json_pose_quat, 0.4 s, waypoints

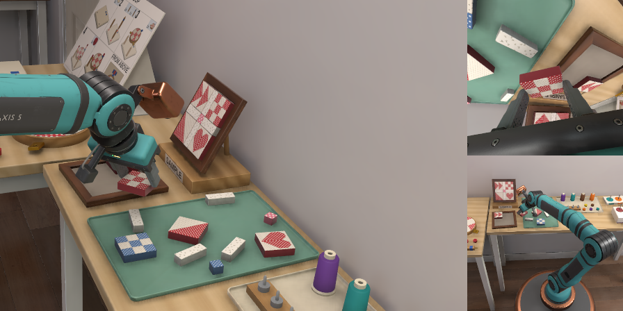R 345 370 78, 26 51 -82, -89 45 0, 56. Camera 366 -694 635, 13 90 -43, 99 -10 9
{"arm": {"position": [0.345, 0.370, 0.078], "rotation": [0.259, -0.499, 0.812, 0.156], "gripper": 0.056}}

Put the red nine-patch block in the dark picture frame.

{"arm": {"position": [0.341, 0.434, 0.072], "rotation": [0.202, -0.716, 0.627, 0.230], "gripper": 0.052}}
